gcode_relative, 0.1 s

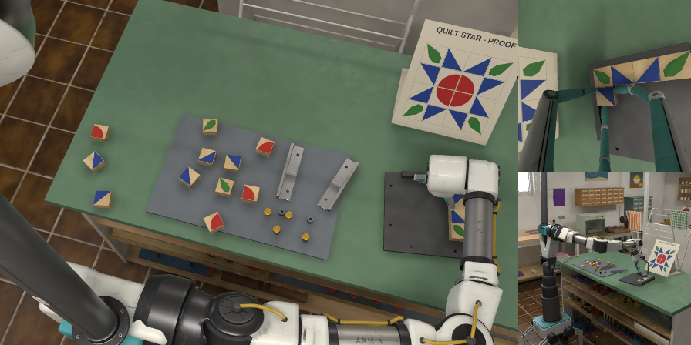R 573 -605 38, 36 -22 -91, -78 47 -42, 42, tips 0 -26 200, 23 14 200, -24 14 200. Base. Camera -72 -283 1333, 39 10 -91, 25 -97 0

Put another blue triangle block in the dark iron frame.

G91 G1 X-0.8 Y1.1 Z0.7 A0.0 B0.0 C0.0 S40.7
M100 (thumb) 0.0 -1.4 0.0
M100 (index) 1.4 0.8 0.0
M100 (middle) -1.1 0.8 -0.4
